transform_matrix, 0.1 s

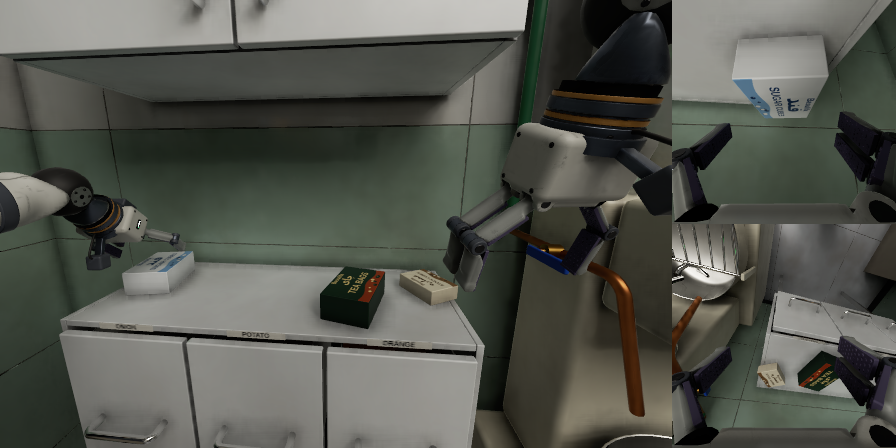R 401 -153 1136, 31 7 -95, -23 97 0, 120. L 643 467 1069, 78 12 -61, -16 99 0, 120. Camera 113 9 1249, 97 10 -22, 10 -100 0
right matrix: -0.923 -0.232 0.305 0.401 -0.221 0.973 0.073 -0.153 -0.314 0.000 -0.949 1.136; gripper: 0.120
left matrix: -0.606 -0.156 0.780 0.643 -0.097 0.988 0.122 0.467 -0.790 -0.002 -0.613 1.069; gripper: 0.120

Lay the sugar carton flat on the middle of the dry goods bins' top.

right matrix: -0.924 -0.233 0.303 0.402 -0.221 0.973 0.073 -0.153 -0.311 0.000 -0.950 1.134
left matrix: -0.628 -0.199 0.753 0.638 -0.127 0.980 0.153 0.465 -0.768 0.001 -0.641 1.065
